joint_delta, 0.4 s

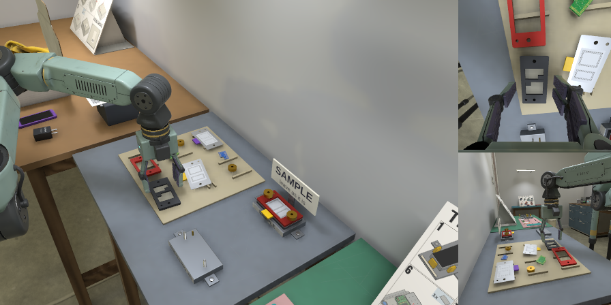R joints -65 106 81 129 71 87 -133, 585 -13 48, 0 0 -100, 93 -37 0, 68. Torso joints 578. Base. Camera 165 -621 673, 59 54 -59, 68 -73 1

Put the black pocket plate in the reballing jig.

R502489529511527483494500 B500500500
